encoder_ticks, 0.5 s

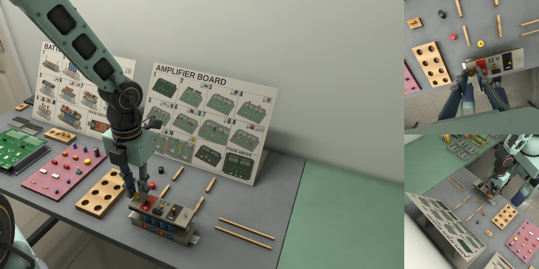R joints -50 26 -32 133 27 28 -23, 352 126 106, 0 -1 -100, 33 -94 1, 26. Torso joints 393. Base. Camera 81 -350 675, 58 55 -59, 70 -72 2
1478,2339,1688,3559,2361,2366,1785,26,393,0,0,2048

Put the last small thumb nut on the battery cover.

1488,2325,1673,3525,2321,2410,1768,32,393,0,0,2048
